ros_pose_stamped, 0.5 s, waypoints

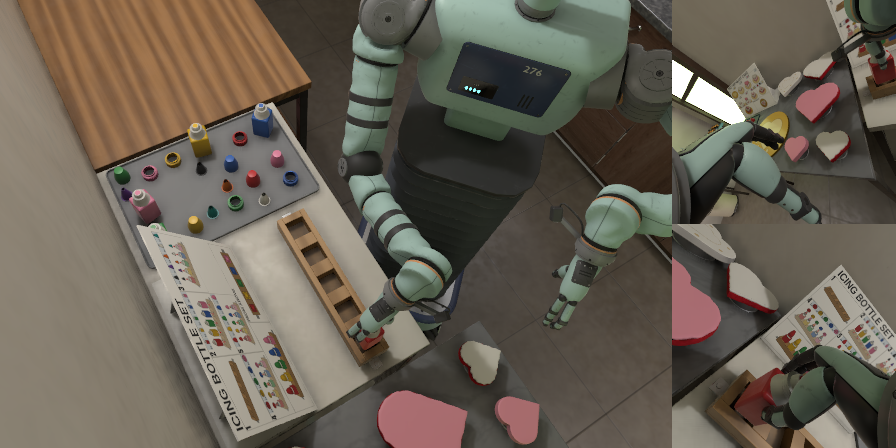R 504 -87 111, 0 0 -100, 75 -67 0, 39, tips 12 14 104, 18 64 105, 3 65 105. L 374 211 244, 0 0 -100, -100 0 0, 81, tips 13 10 103, 18 -89 104, 3 -90 105. Base. Camera 800 -135 1137, -44 -8 -90, -31 95 7
right_pose: {position: {x: 0.5037, y: -0.0869, z: 0.1105}, orientation: {x: 0.912, y: 0.409, z: -0.002, w: 0.001}}
right_gripper: {position: 0.0387}
right_thumb: {thumb_x: 0.0117, thumb_y: 0.0136, thumb_z: 0.1042}
right_index: {index_x: 0.0175, index_y: 0.0643, index_z: 0.1052}
right_middle: {middle_x: 0.0031, middle_y: 0.0655, middle_z: 0.1053}
left_pose: {position: {x: 0.3744, y: 0.2106, z: 0.2445}, orientation: {x: 0.707, y: -0.707, z: 0.000, w: 0.001}}
left_gripper: {position: 0.0806}
left_thumb: {thumb_x: 0.0127, thumb_y: 0.0103, thumb_z: 0.1033}
left_index: {index_x: 0.0178, index_y: -0.0891, index_z: 0.1043}
left_middle: {middle_x: 0.0034, middle_y: -0.0896, middle_z: 0.1052}
base: {forward: 0.0000, left: 0.0000, turn_left: 0.000}

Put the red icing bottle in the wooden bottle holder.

right_pose: {position: {x: 0.5053, y: -0.0877, z: 0.0868}, orientation: {x: 0.918, y: 0.396, z: 0.001, w: 0.007}}
right_gripper: {position: 0.0238}
right_thumb: {thumb_x: 0.0146, thumb_y: 0.0346, thumb_z: 0.0992}
right_index: {index_x: 0.0171, index_y: 0.0495, index_z: 0.1023}
right_middle: {middle_x: 0.0035, middle_y: 0.0583, middle_z: 0.1031}
left_pose: {position: {x: 0.3743, y: 0.2107, z: 0.2445}, orientation: {x: 0.707, y: -0.707, z: -0.001, w: 0.001}}
base: {forward: 0.0002, left: 0.0001, turn_left: 0.000}
